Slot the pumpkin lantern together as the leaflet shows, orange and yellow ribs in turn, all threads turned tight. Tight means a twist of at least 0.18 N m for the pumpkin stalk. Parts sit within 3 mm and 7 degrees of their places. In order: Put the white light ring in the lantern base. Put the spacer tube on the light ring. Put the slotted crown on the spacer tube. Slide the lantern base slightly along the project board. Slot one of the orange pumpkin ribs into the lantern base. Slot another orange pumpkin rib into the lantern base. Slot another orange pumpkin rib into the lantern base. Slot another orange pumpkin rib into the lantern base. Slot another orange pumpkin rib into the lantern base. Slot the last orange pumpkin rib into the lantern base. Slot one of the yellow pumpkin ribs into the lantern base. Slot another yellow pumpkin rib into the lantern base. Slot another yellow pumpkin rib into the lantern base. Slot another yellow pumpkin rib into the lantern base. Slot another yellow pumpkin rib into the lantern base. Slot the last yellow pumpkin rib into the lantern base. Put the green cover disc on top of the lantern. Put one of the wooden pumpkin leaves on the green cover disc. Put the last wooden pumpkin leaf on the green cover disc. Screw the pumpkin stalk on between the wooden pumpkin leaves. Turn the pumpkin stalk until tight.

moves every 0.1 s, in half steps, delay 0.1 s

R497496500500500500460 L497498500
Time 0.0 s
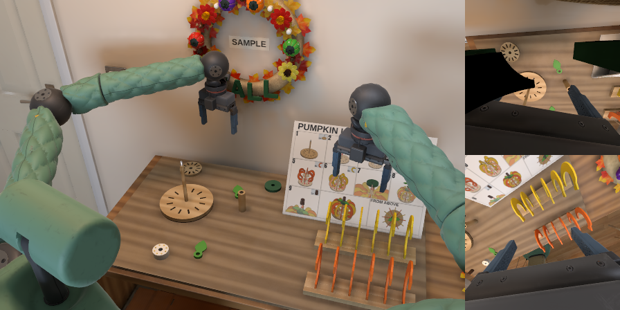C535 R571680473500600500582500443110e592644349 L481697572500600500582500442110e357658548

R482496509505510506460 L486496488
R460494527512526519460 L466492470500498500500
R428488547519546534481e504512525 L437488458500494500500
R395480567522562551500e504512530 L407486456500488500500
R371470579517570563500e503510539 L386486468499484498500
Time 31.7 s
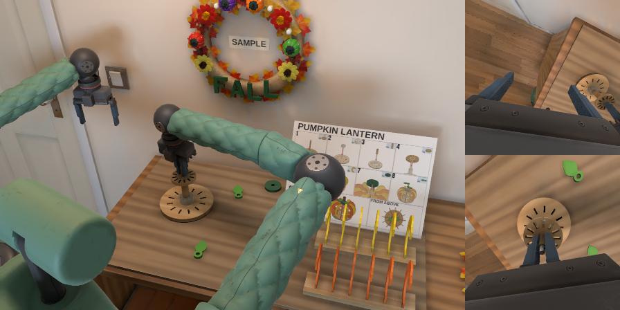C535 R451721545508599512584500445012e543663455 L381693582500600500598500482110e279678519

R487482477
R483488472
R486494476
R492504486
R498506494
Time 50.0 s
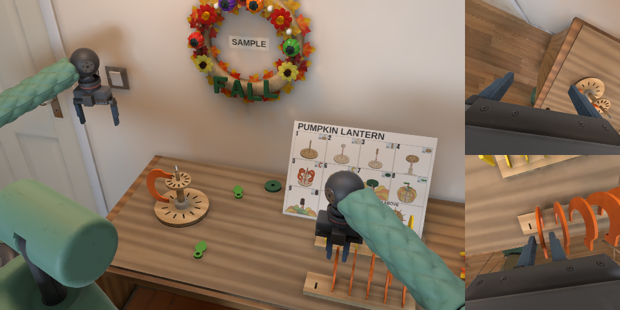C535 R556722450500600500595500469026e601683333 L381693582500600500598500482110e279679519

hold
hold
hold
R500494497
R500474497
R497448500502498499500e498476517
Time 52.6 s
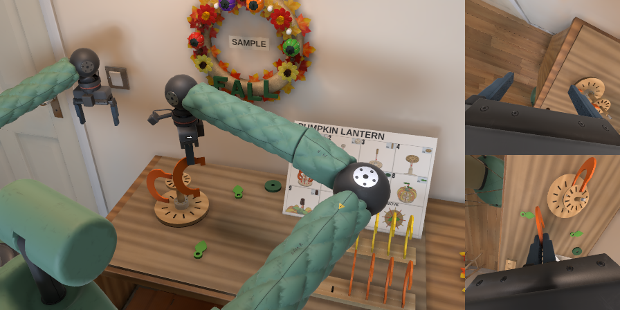C535 R460686513500600499475501597004e559656439 L381693582500600500598500482110e279679519

R414480553503448500500e414490568
R426484545500460500500e422506562
R445488533500476500500e438506547
R462490523501486502500
R480492510
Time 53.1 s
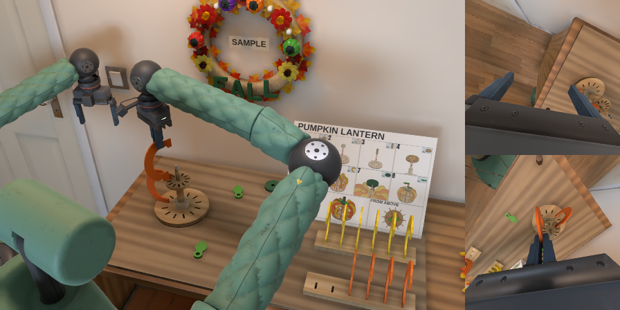C535 R438683527500600499436501577004e538651454 L381693582500600500598500482110e279678519

R496496501
hold
hold
hold
hold
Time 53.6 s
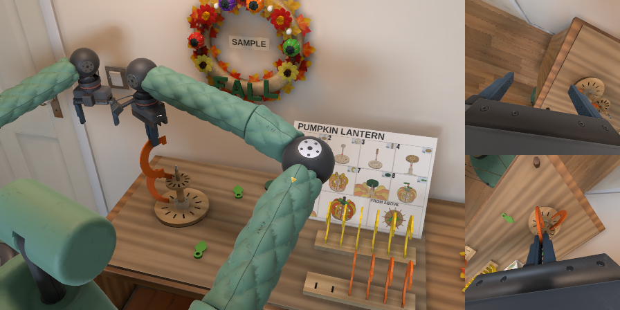C535 R436682529500600500434500575004e536651456 L381693582500600500598500482110e279678519

hold
hold
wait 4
R500524497
R500554497
R503578498e506546513
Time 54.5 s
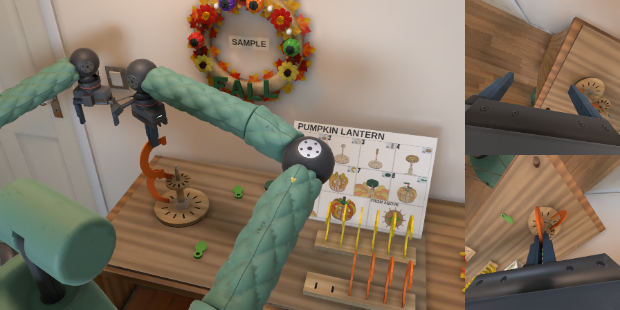C535 R435684529500600500434500575004e536653456 L381693582500600500598500482110e279678519

R503594498e506550513
R500596497
R500594497
R499580496
R502558496
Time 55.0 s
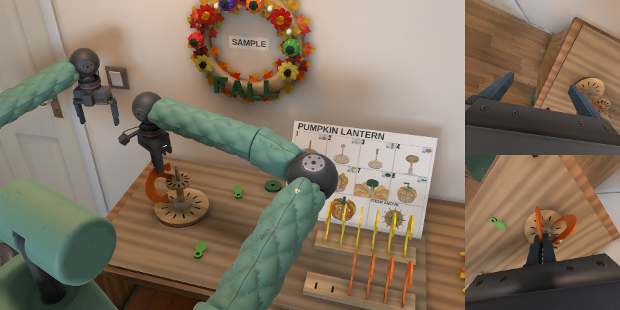C535 R436709529500600500434500575004e540666458 L381693582500600500598500482110e279678519

R500530497e498522507
R500508497e492504506
Re492504506
hold
R500498497
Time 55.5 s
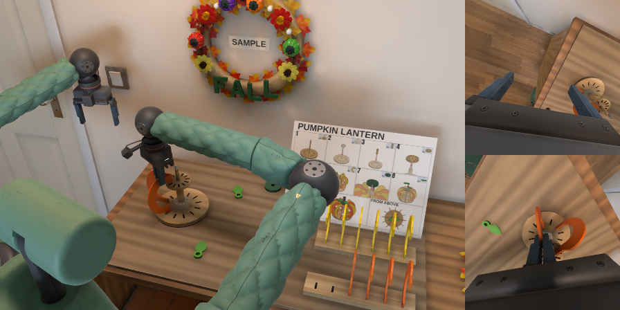C535 R436718529500600500434500575004e540670458 L381693582500600500598500482110e279678519

R500508497
R500518497
R500514497
hold
R500498497
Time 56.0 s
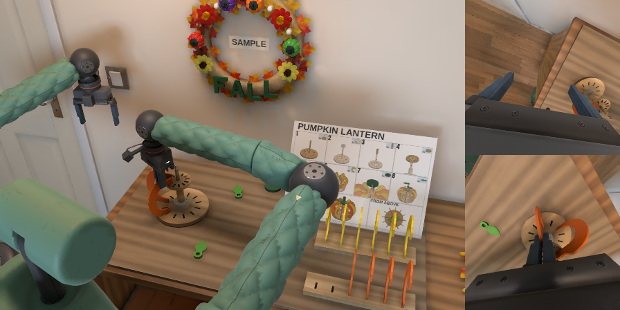C535 R436721529500600500434500575004e541672459 L381693582500600500598500482110e279678519

hold
hold
R500500497
R500504497500500500513
hold
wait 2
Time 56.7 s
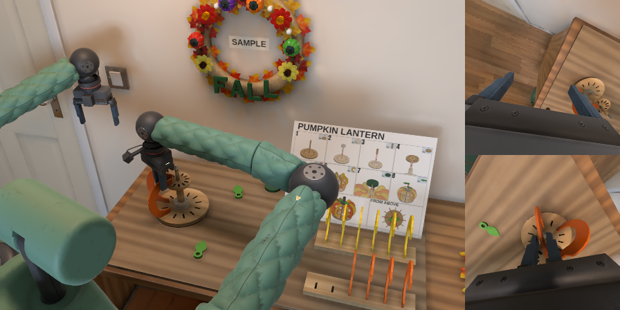C535 R436722529500600499434500575017e541672459 L381693582500600500598500482110e279678519

R502492496
R502470496
R507446492502506499500
R534438476502526499500e521468478
R565440454500546500500e551466455
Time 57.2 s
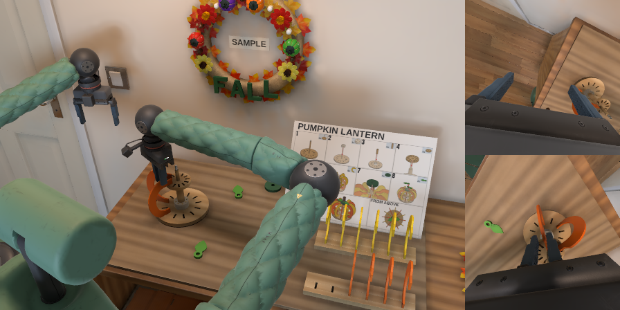C535 R437715528500600500437500578017e541669458 L381693582500600500598500482110e279678519

R591450438500556500500e572472436
R605460430500558500509e582480423
R610470426498558501500e584488416
R610476426498560501500e582490410
R610488426500562500500e577490404
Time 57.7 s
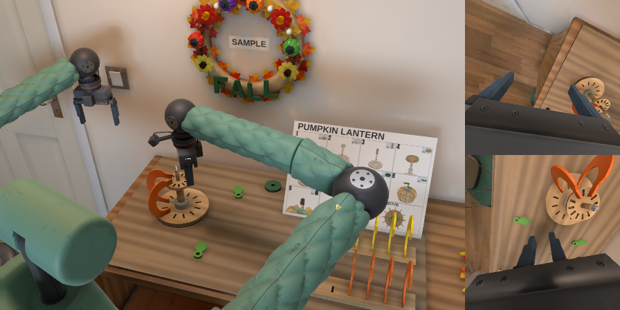C535 R463704511500600500484500599026e562661438 L381693582500600500598500482110e279678519

R614496425500566500500
R614504425499568498500
R615510427497570500500e565508392
R612512429498568501500e559506387
R614510428500568500500
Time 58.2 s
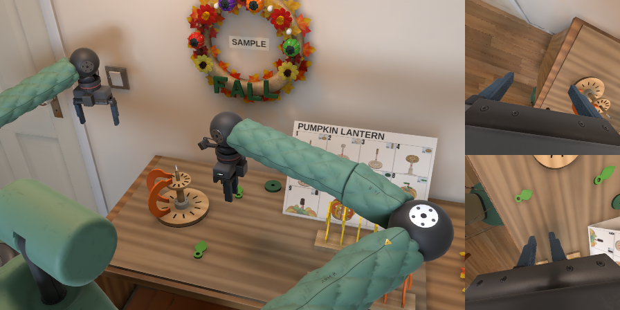C535 R494705492500600500547500589026e583659408 L381693582500600500598500482110e279679519

R611506428499564498500
R611504428499562498500e539516385
R611502428500562500500e531514384
R614502425500564500500e527518379
R611502428500566500500e519522388
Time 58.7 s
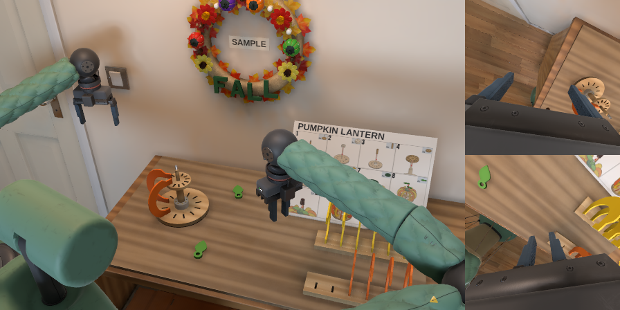C535 R525707473500600500589500546026e596662372 L381693582500600500598500482110e279679519

R609502429499570498500e514524392
R606504431499568498500e508522397
R605504433500564500500e503524401
R593504440500552500500e500524416
R579504448500538500500
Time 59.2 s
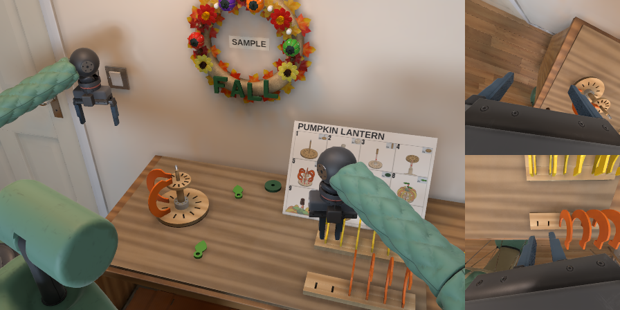C535 R554709455500600500599500485026e599669339 L381693582500600500598500483110e279679519

R563502460499524498500
R546500471499514498500
R523500484
R508498491500502500500
hold
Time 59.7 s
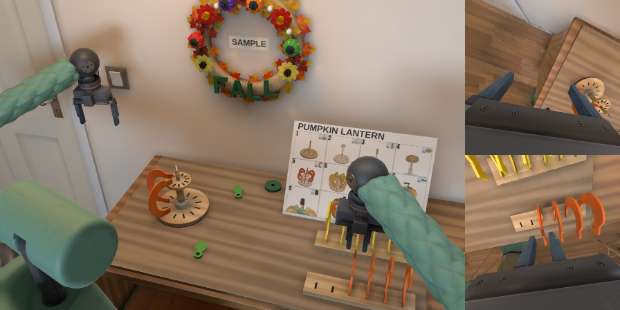C535 R567710447500600500595500469026e598673326 L381693582500600500598500482110e279679519

hold
R499498498
hold
R499500498
hold
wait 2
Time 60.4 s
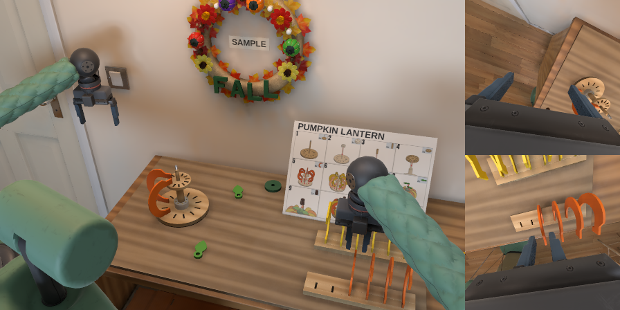C535 R566710447500600500595500469026e598673326 L381693582500600500598500482110e279679519

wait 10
R502522496
R502546496
R502552496
R502544496e502512503
R500528497e502506506
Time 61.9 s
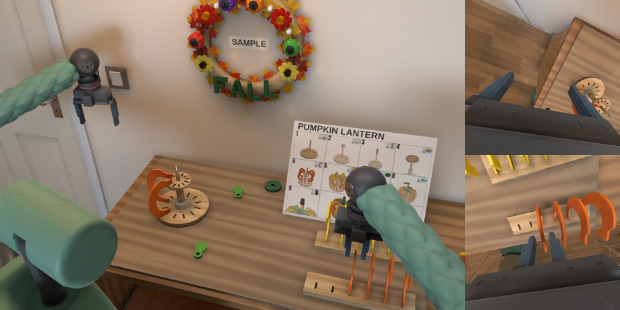C535 R566718447500600500595500469026e599676325 L381693582500600500598500482110e279679519

R499510496500500500474e502504506
Re502502509
hold
hold
hold
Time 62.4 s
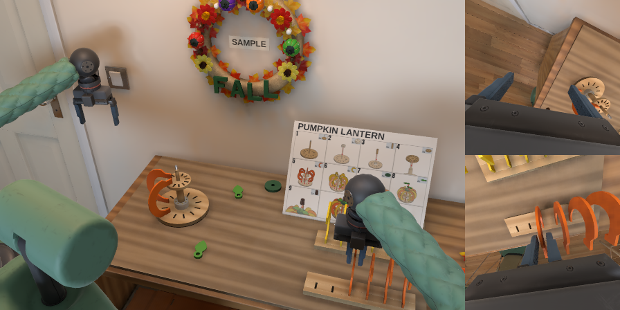C535 R566722447500600500595500469006e599677325 L381693582500600500598500482110e279679519

hold
R500494497
R500472497
R497448500502496499500
R486438508502480499500
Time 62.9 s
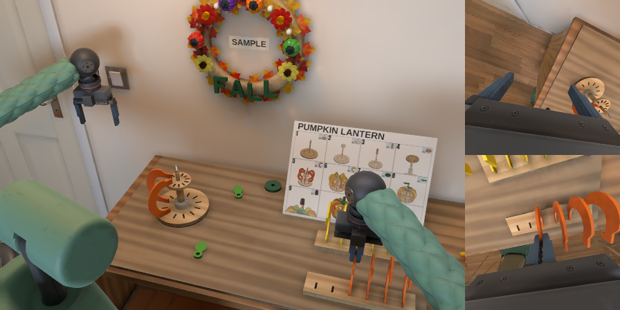C535 R566718447500600500595500469004e599676325 L381693582500600500598500482110e279679519

R469440519500458500500e502472544
R448448534498442501500e502464564
R429456546500434500500
R418460552500430500500
R414464553500428500500
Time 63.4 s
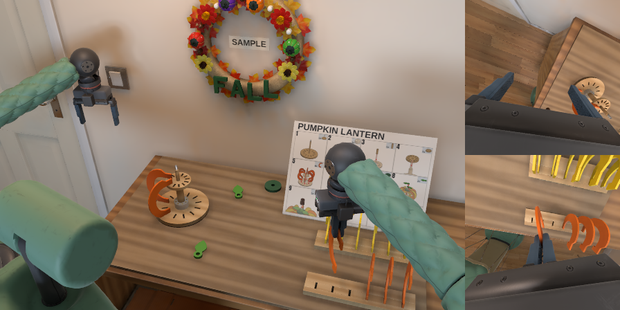C535 R553704456500600500599500516004e599669337 L381693582500600500598500483110e279679519

R417466553501430502500e494474599
R420470550501430502500e490474597
R423474548500430500500e489480596
R423480548500428500500e486488598
R428484547501430502500e485496594
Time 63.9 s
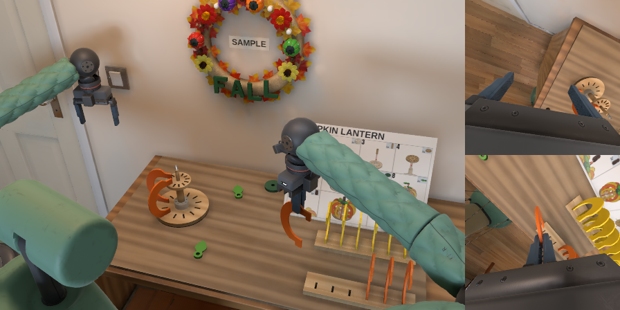C535 R531696470500600499567500574004e597661362 L381693582500600500598500482110e279679519

R431486545501430502500e482496590
R428486544500428500500e478494594
R426488545500430500500
R425486547501430502500
R423484548501430502500e466500596
